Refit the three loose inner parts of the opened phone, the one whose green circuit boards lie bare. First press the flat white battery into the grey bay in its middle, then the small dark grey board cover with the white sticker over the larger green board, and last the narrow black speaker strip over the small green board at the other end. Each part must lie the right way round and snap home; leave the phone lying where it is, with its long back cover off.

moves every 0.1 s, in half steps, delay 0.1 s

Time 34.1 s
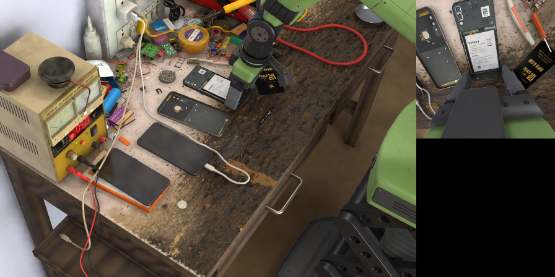C551 R532749486485598509552500585072e566636456

R502490500
R502490500
hold
hold
hold
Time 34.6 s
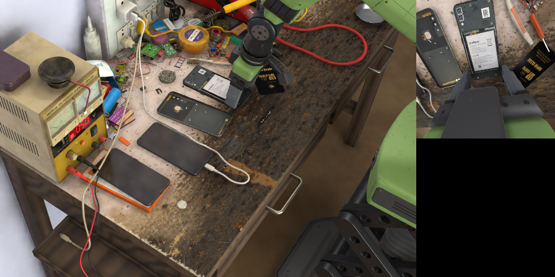C551 R532748486485598509552500585072e567636456

R502498500500500500460
R502498500500500500460
R502498500500500500460
hold
R502496500500500500460
R502496500500500500471
hold
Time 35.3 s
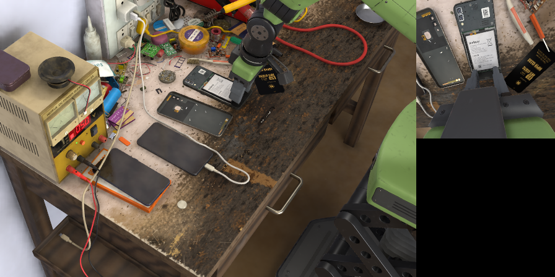C551 R532748485486599509552500585032e567636456

hold
hold
hold
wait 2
R502500502
R498504504
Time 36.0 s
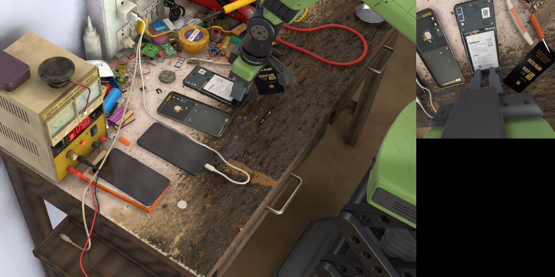C551 R532748485486599509552500585019e567636456

R496508506e492514500
R500508502e492514500
R502504500e496506500
Re498506502
hold
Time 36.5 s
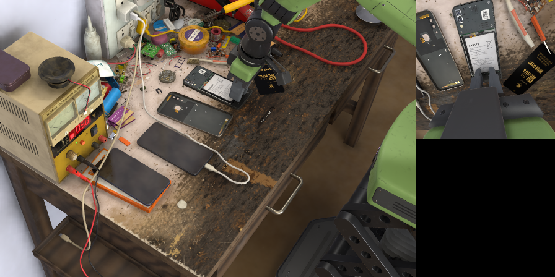C551 R531749486485599509552500585019e566637456

hold
hold
R502492500500500500540
R504480498500500500540
R508462496500500502540
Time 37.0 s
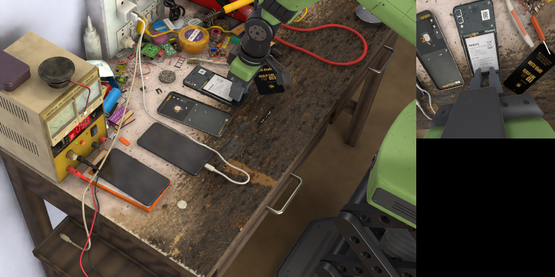C551 R531747486486599509552500585027e566636455

R516446493500500502540
R525436487500498500540
R531432482498500500538
R533438482498500500500
R531448484
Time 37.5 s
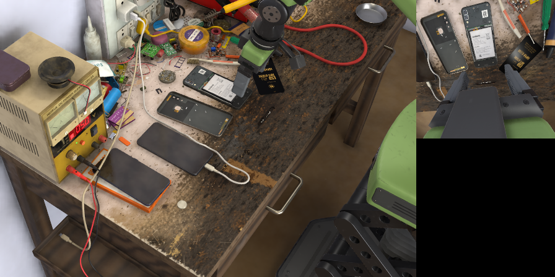C551 R537731482485598509552501586094e575622451

R525462487
R516474493
R508488496
hold
R502498500
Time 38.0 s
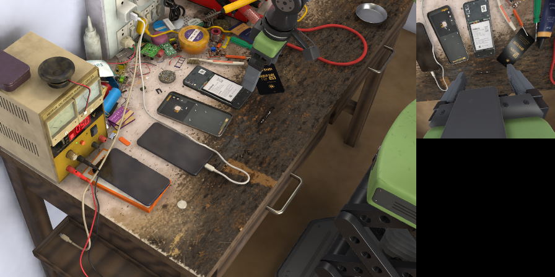C551 R541726480485599508552501586094e579617449

hold
hold
hold
hold
hold
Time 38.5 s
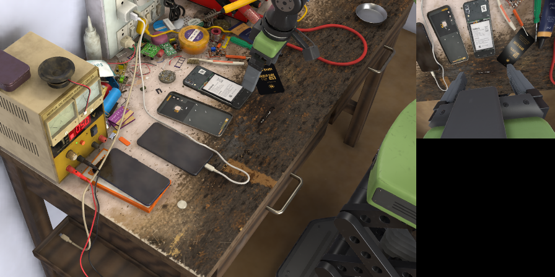C551 R541726480485599508552501586094e579617449

hold
hold
hold
hold
hold
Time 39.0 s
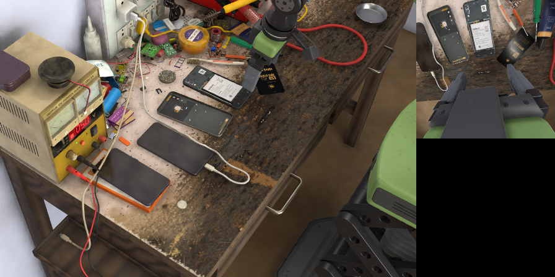C551 R541726480485599508552501586094e579617449

done
